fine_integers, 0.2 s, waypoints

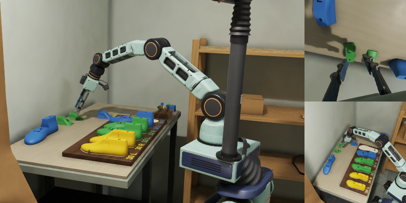R 795 24 90, 43 17 -89, -70 68 -21, 52. Base. Camera -472 1195 507, 55 -81 -22, -82 -57 3
79475,2351,8972,-10865,24262,-303,5217,0,0,0

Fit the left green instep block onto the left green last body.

81260,1635,8772,-9376,24489,133,5218,2,-12,0
